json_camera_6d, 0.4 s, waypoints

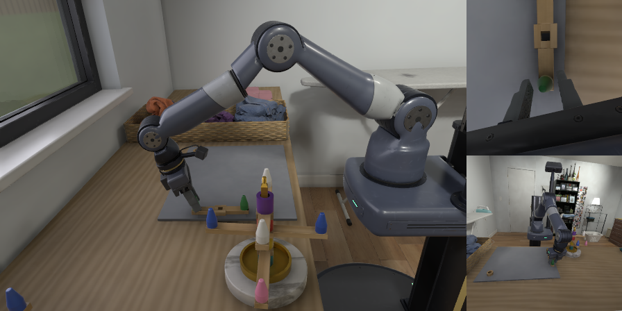R -101 125 851, 38 79 47, 21 42 -88, 36. Camera 524, -5 -90 -44
{"arm": {"position": [-0.101, 0.125, 0.851], "rotation": [0.901, -0.434, 0.006, 0.210, 0.424, -0.881], "gripper": 0.036}}

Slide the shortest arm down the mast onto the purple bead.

{"arm": {"position": [-0.102, 0.082, 0.826], "rotation": [0.918, -0.395, -0.023, 0.162, 0.429, -0.888], "gripper": 0.036}}
